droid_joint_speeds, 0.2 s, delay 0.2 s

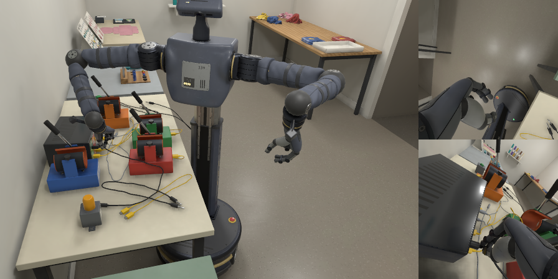R joints 76 77 -117 116 -96 90 34, 242 -419 892, 1 -9 -100, -99 -16 0, 0, tips 12 37 125, 24 48 125, 5 51 127, -10 40 61, -21 40 56. L joints 102 70 -95 96 -77 108 -65, 440 374 1132, -23 -63 -74, 13 -77 62, 28, tips 15 -25 125, 24 -68 126, 6 -68 126, -10 -40 66, -22 -39 59. Torso joints 792. Base. Camera 1341 370 1711, -83 -20 -52, -26 97 4

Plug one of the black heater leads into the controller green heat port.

[-0.01, -0.02, 0.01, 0.07, 0.00, 0.01, 0.09, 1.00, 0.000, 0.000, 0.000, 0.000, 0.000, 0.000, 0.000, 0.000, 0.000, 0.000, 0.002, -0.008, -0.001, 0.003, -0.006, 0.00, 0.02, 0.00, -0.01, -0.01, 0.00, -0.03, 0.71, 0.000, 0.000, 0.000, 0.000, 0.000, 0.000, 0.000, 0.000, 0.000, 0.000, 0.000, 0.000, 0.000, 0.000, 0.000, 0.000, 0.000, 0.000, 0.00]
